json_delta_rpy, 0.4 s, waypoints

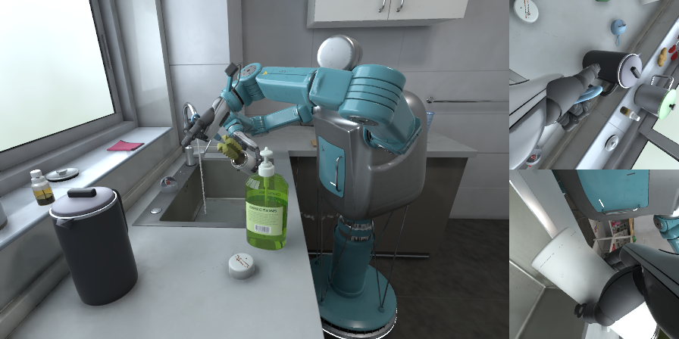R 469 -51 322, 29 50 -82, -86 51 1, 45, tips 16 19 124, 23 78 125, 3 79 125. L 684 193 557, 98 -20 1, -8 -36 93, 0, tips 64 -96 79, 22 -45 60, 4 -44 55. Base. Camera 624 828 695, -19 -90 -39, -98 22 -1

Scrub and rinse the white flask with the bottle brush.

{"right": {"position": {"x": -0.2, "y": -0.1, "z": 0.7}, "grip": 0.31, "thumb": {"thumb_x": 3.7, "thumb_y": 35.8, "thumb_z": -11.8}, "index": {"index_x": -1.0, "index_y": -26.2, "index_z": -6.0}, "middle": {"middle_x": 0.7, "middle_y": -13.7, "middle_z": -3.8}}, "left": {"position": {"x": -0.2, "y": 0.0, "z": 0.2}, "rotation": {"roll": -0.1, "pitch": 0.2, "yaw": 0.0}, "thumb": {"thumb_x": -0.8, "thumb_y": 0.3, "thumb_z": 0.0}, "index": {"index_x": 0.3, "index_y": -2.9, "index_z": -4.7}, "middle": {"middle_x": 1.1, "middle_y": -5.0, "middle_z": -3.6}}}
